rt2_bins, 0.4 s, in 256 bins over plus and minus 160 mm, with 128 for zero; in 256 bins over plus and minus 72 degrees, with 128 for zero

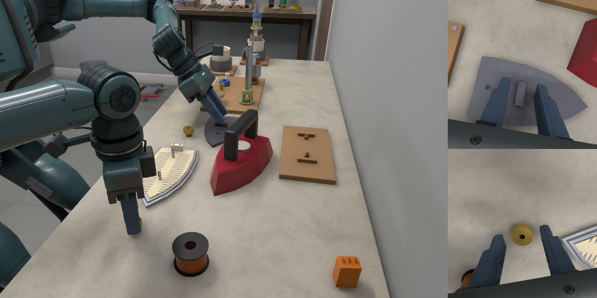R 444 -204 35, 0 1 -100, -47 88 1, 42. L 510 177 41, 58 -1 -82, -2 -100 -1, 30. Base. Camera 663 -575 401, -16 84 -51, 98 19 0

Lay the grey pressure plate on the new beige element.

0 128 128 119 128 128 128 158 129 128 118 128 128 128 186 128 128 128
